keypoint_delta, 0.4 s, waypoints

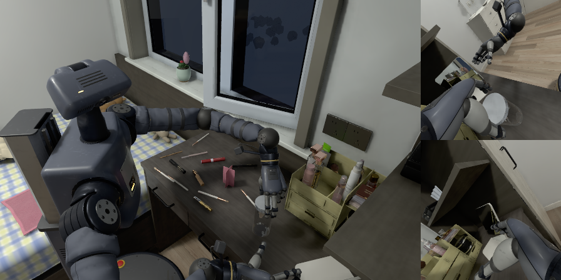R 194 730 454, 74 16 65, 66 0 -75, 96, tips 15 -12 123, 21 104 125, 4 106 125, -12 107 122, -28 102 103. L 187 728 661, 0 100 0, -10 0 99, 88, tips 15 5 124, 24 -98 125, 6 -99 125, -10 -40 66, -21 -39 60. Base. Camera 880, 0 57 82, 100 0 0

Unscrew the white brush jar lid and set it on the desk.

R500500500t500501500i500501500m500500500r500500500l500502499 L500500500501501489498501513t500495500i500507500m500507500r500500500l500500500
